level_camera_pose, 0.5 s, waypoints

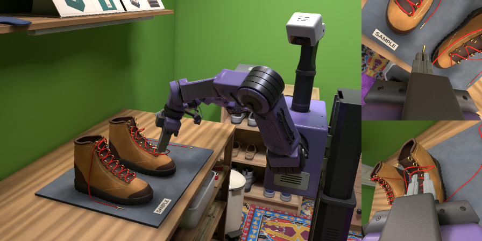R -68 464 1340, -88 48 -4, 21 47 86, 12. L -47 500 1126, -27 96 8, -17 -13 98, 3. Base. Camera 671, 1 34 94, 100 -4 0
R483616585412548496521547586012 L488625532473596508483487598003 B500500500

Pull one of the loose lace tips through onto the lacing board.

R472614591423541450535591521012 L480614540454588512564523574000
